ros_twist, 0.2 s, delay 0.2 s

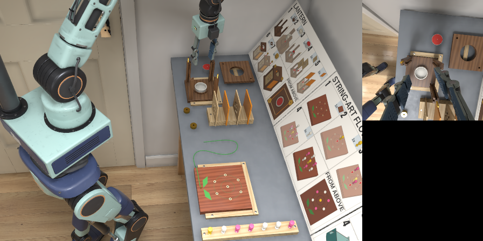R 565 -58 161, 6 8 -99, 95 -33 3, 56. Base. Camera -308 -749 1061, 49 44 -75, 69 -72 3

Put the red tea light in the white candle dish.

twist: {linear: {x: 0.070, y: 0.060, z: -0.016}, angular: {x: -0.38, y: -0.03, z: 1.37}}
gripper: {position: 0.056}
cmd_vel: {linear: {x: 0.000, y: 0.000}, angular: {z: 0.00}}
